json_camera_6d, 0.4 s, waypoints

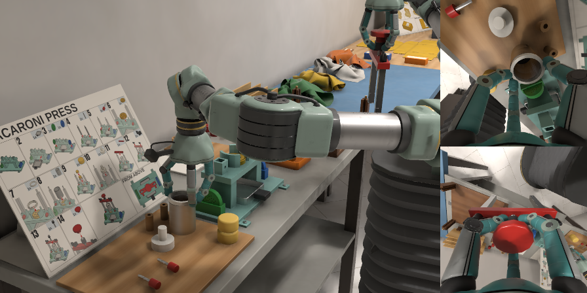R 417 -265 1440, 0 93 36, -60 29 -75, 20, tips 0 -19 146, 16 8 145, -16 8 145. L -57 108 1166, 0 93 37, -87 -19 47, 38, tips 0 61 146, 9 -5 148, -9 -5 148. Base. Camera 620, 0 -93 -37
{"right": {"position": [0.417, -0.265, 1.440], "rotation": [0.802, 0.216, -0.557, -0.597, 0.292, -0.747], "gripper": 0.020, "thumb": [0.000, -0.019, 0.146], "index": [0.016, 0.008, 0.145], "middle": [-0.016, 0.008, 0.145]}, "left": {"position": [-0.057, 0.108, 1.166], "rotation": [-0.501, 0.322, -0.804, -0.866, -0.185, 0.465], "gripper": 0.038, "thumb": [0.000, 0.061, 0.146], "index": [0.009, -0.005, 0.148], "middle": [-0.009, -0.005, 0.148]}, "base": [0.000, 0.000, 0.000]}

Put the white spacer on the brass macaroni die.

{"right": {"position": [0.417, -0.267, 1.438], "rotation": [0.802, 0.217, -0.557, -0.597, 0.292, -0.747], "gripper": 0.035, "thumb": [0.002, 0.019, 0.118], "index": [-0.023, -0.020, 0.103], "middle": [0.020, -0.017, 0.110]}, "left": {"position": [-0.050, 0.081, 1.167], "rotation": [-0.500, 0.328, -0.801, -0.866, -0.183, 0.465], "gripper": 0.024, "thumb": [0.000, 0.045, 0.146], "index": [0.003, 0.005, 0.143], "middle": [-0.002, 0.005, 0.142]}, "base": [0.000, 0.000, 0.000]}
